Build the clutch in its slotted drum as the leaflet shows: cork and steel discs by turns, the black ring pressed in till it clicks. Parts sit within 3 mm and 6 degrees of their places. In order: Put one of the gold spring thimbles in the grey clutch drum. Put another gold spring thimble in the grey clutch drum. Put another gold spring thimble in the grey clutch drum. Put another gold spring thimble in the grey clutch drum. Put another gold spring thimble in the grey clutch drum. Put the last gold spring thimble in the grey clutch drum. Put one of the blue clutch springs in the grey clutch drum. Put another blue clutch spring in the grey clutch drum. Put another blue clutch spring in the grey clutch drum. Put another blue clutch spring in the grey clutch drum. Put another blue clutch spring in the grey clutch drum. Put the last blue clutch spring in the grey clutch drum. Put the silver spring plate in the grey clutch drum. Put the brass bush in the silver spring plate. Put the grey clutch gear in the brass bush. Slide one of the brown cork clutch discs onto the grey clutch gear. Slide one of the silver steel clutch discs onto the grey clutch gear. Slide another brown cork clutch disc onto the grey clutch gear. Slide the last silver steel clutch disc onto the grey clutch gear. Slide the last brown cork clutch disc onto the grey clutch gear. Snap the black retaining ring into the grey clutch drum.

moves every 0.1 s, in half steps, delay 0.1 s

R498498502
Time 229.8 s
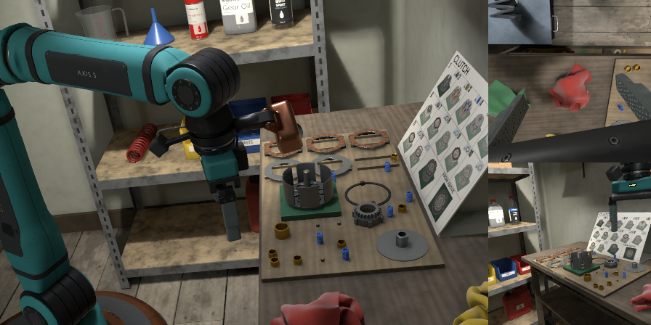C529 R477631443500600500478500598110

E490509
E465531
E431562
E398591
E379609
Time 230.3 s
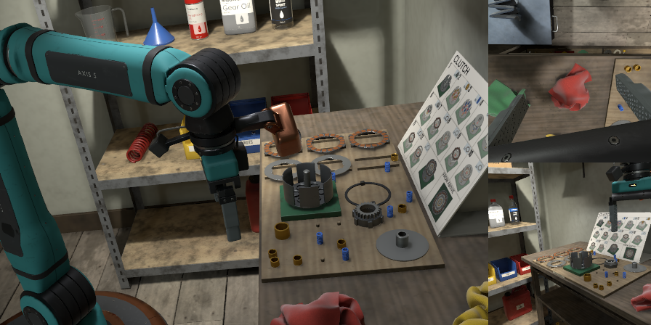C529 R477631443500600500478500598110

E378609
E397593
E431562
hold
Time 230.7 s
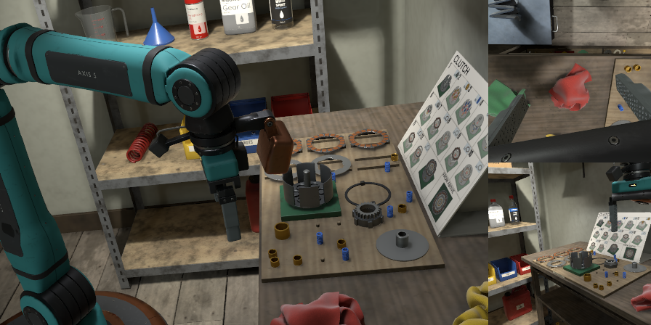C529 R477631443500600500478500598110

hold
hold
hold
hold
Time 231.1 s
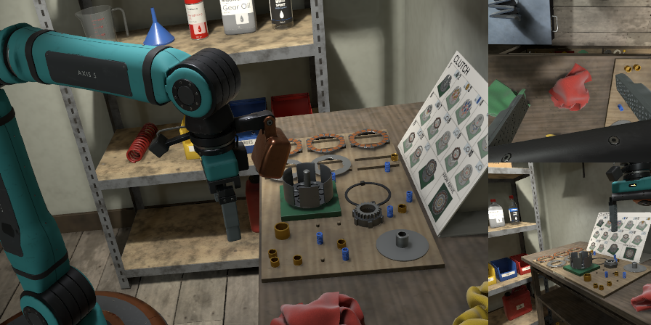C529 R477631443500600500478500598110

hold
R501506513500504500460
R506520528500510500460
R514544550500524500460
R521566569500536500460
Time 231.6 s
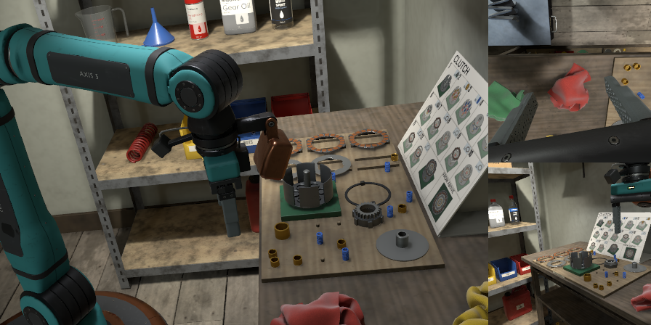C529 R478633446500600500482500598074

R526588586500552500464
R528600596500562498500
R529606599500572498500
R530606598500578498500
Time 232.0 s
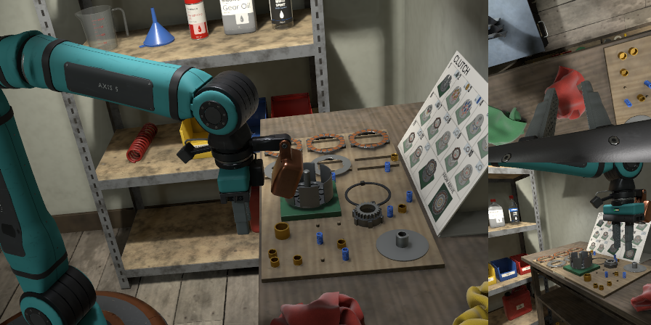C529 R483650461500600500517500599030

R531608598500580500500
R530610597500580500500
R528612597500574500500
R526610591501568497500
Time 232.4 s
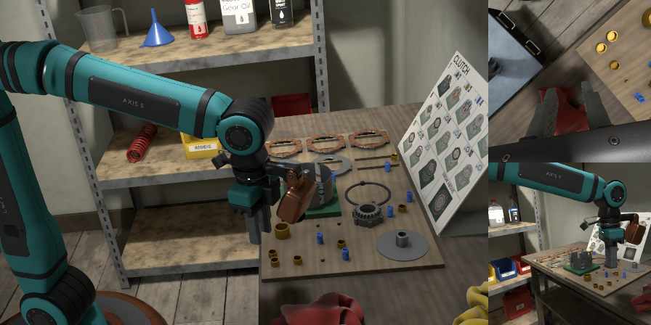C529 R489669478499600500559501581030

R524598577500554497500
R518582559500540497500
R509558537501524499500
R504536520
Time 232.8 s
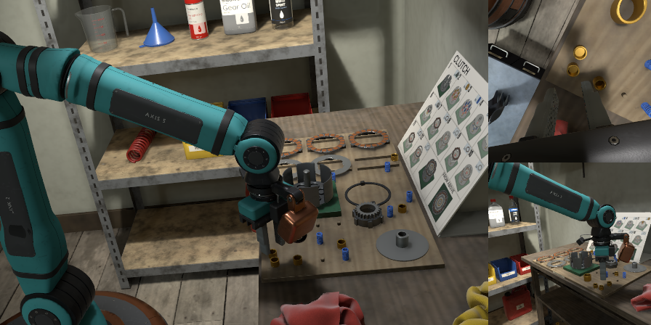C529 R492684489500600499578500562030

hold
R500504503500502500500
hold
hold
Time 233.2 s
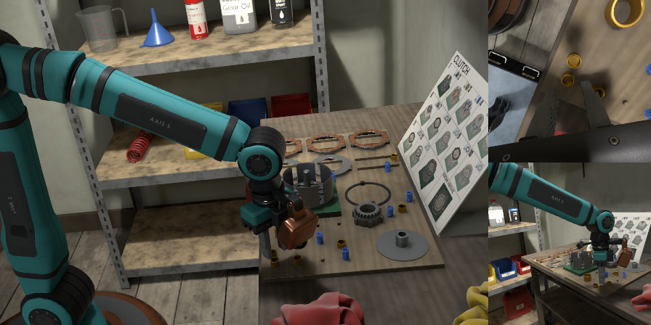C529 R493686489500600500580500561030

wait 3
R497496500
hold
hold
R494514501
R494530501
R494540501
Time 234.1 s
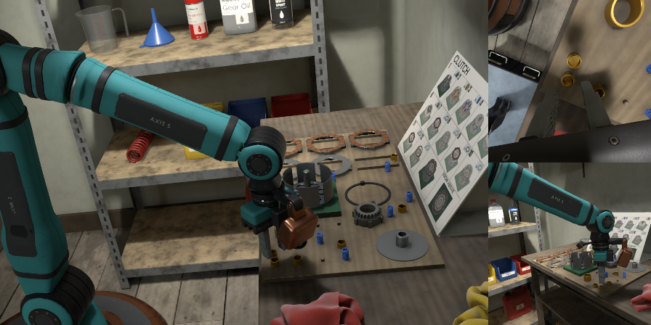C529 R492687489500600500580500561030

R496534502
R496520502
R497508500501498498484
hold
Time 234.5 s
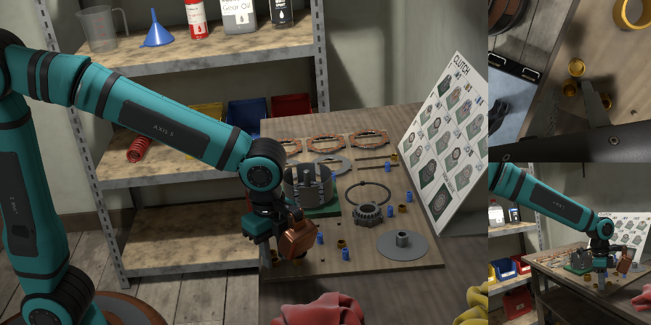C529 R492693490500600500580500561028

hold
hold
R499496502
R499480504
R503460510500496500500
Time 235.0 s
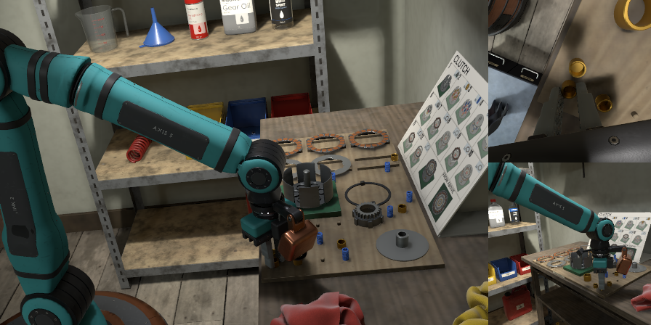C529 R492693489500600501579499561018

R515438532500486500500
R530428559500474500500
R547430587500460500500
R558434607500450500500
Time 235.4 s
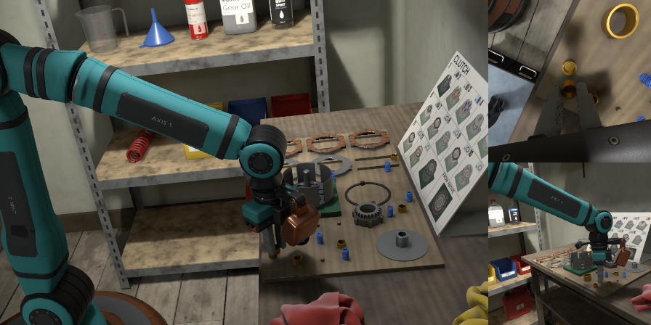C529 R495684495500600500573500568018

R565444619500442500500
R568450624500438500500
R567456627502436499500
R568462627502436499500
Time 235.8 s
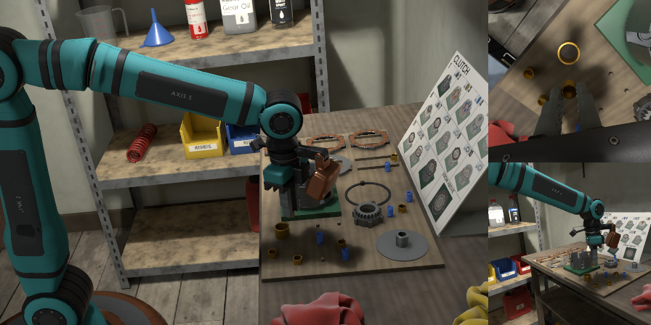C529 R506674515500600499547501588018

R570468629502438499500
R567476627502444499500
R558488611502456499500
R548498589502468500500
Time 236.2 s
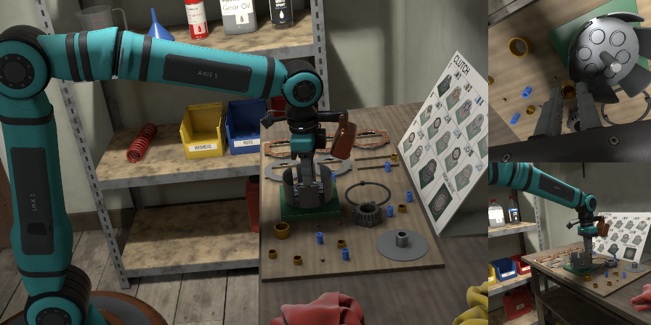C529 R516670533500600499517501598018

R530506557502482500500
R516510533502490500500
hold
hold
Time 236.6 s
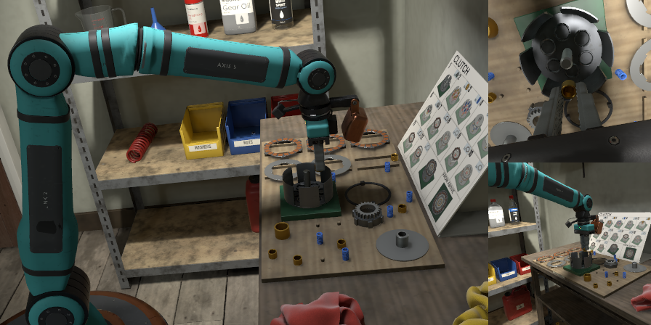C529 R523671546500600500503500600018

hold
R500498500
hold
hold
hold
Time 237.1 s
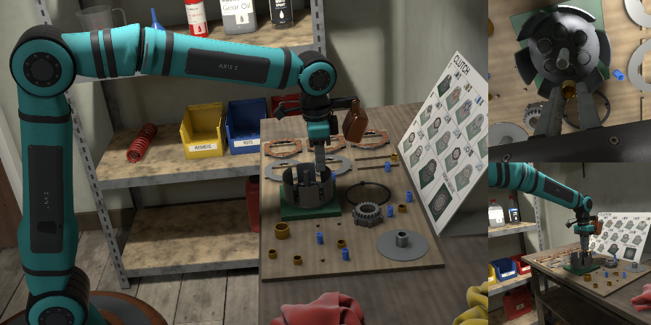C529 R523671546500600500502500600018

R498522500
R496546500
R498562500
R498558500
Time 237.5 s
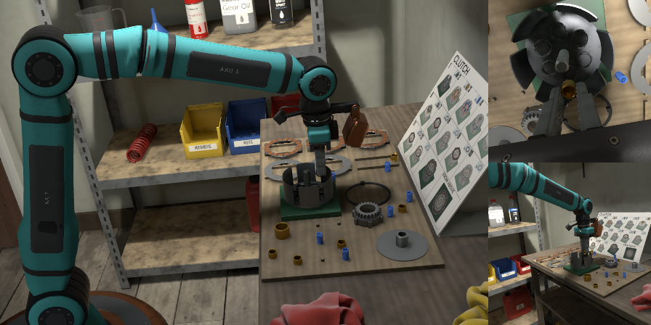C529 R523676546500600500502500600018

R498546500
R498536498
R498528498
R498520498
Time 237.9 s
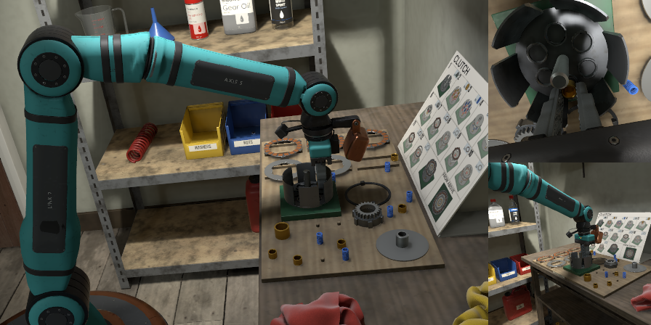C529 R523685546500600500502500600018

R498510500
hold
hold
hold
R498498500498500500510
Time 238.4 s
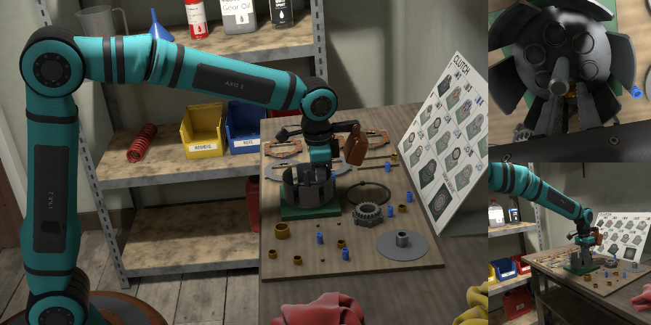C529 R523686546500600500502500600018

R498498500498500500504
R498494500
R498476500
R498454498
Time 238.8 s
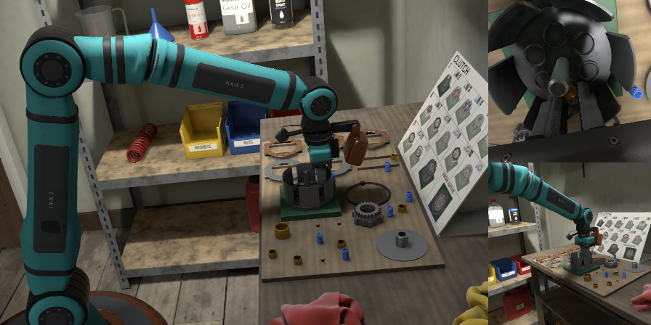C529 R523686546500600499502501600022

R496422490
R489406472
R474418435
R462450399502500500508
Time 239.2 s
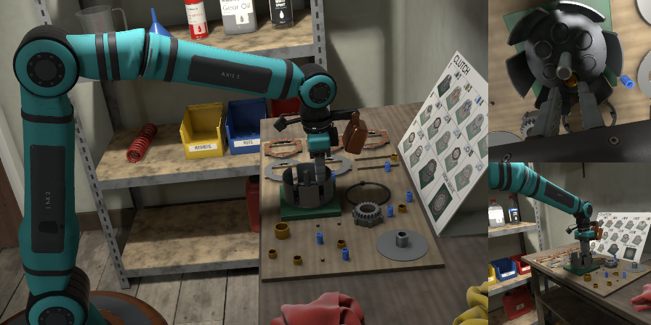C529 R522674544500600499502501600022

R451494373
R449526363
R449548363
R449556365
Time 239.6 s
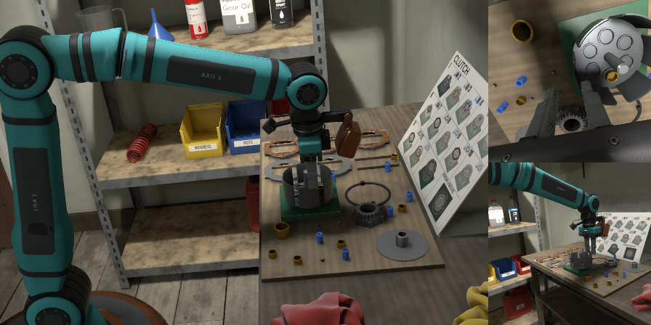C529 R516672526501600501502499600030

R449560367
R451560371498498500500
R455550387
R464540407
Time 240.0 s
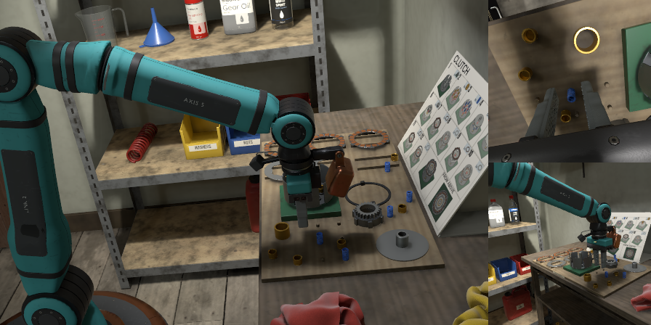C529 R507682504500600501502499600030

R475524436
R483514460
R492504482
hold
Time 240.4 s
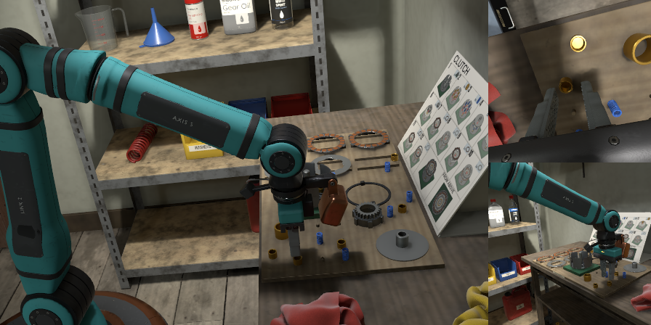C529 R503687490500600501502499600030

hold
hold
R498512500
R498526500
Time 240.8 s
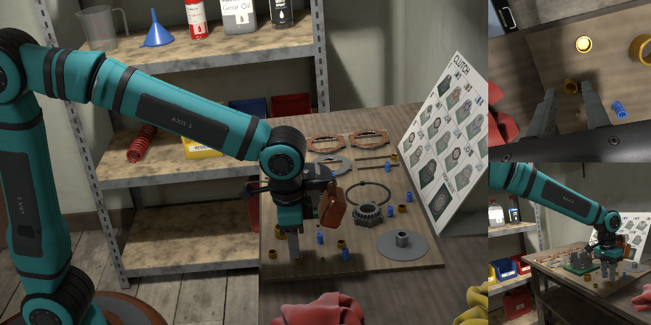C529 R502688490500600500502500600030

R498534500
R498528502
R498516502
R498506502500500500485
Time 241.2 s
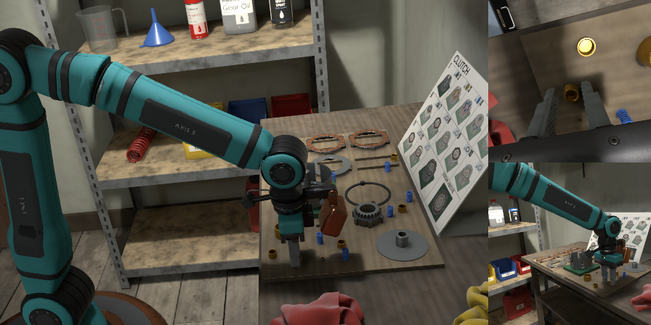C529 R502693490500600500502500600030

hold
R498498500
hold
R498496502498500500496
R498482510
R500466526
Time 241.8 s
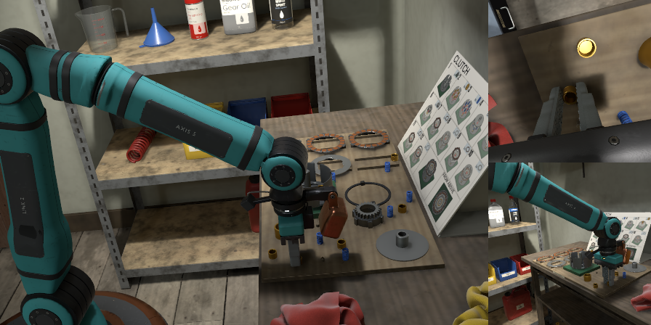C529 R502693490500600500502500600018

R501448556500500500500
R502440588
R504436616
R506432632
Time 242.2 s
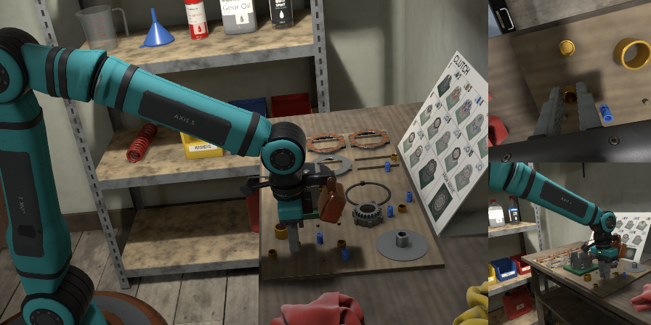C529 R503686500500600499502501600018

R506430640
R506432644
R504438648
R504448646
